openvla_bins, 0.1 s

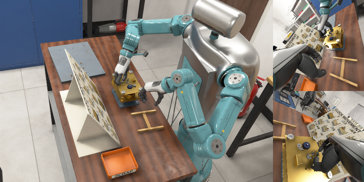R -78 -40 1405, -11 78 62, -45 52 -73, 12, tips 18 28 106, 17 65 108, 7 43 70. L 62 46 1229, -12 73 68, 91 34 -21, 36, tips 15 -21 124, 24 -72 125, 6 -72 125. Base. Camera 1892, 12 -72 -68

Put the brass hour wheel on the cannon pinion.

128 128 128 128 128 128 33 128 128 128 128 128 128 128 128 128 128 128 128 128 128 128 97 128 128 128 128 128 128 128 128 128 128 128 128
